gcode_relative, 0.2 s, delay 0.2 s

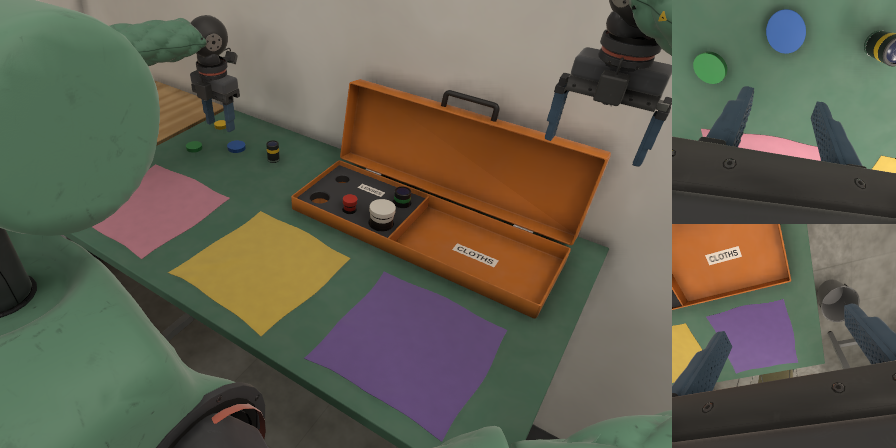R 732 -265 341, 0 0 -100, 0 -100 0, 110. L 771 551 101, 0 -1 -100, 0 -100 1, 57. Camera -16 -333 714, 64 44 -63, 57 -82 1

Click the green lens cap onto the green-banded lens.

T2 G91 G1 X-5.2 Y33.8 Z-13.0 A0.0 B0.0 C0.0 S60.0
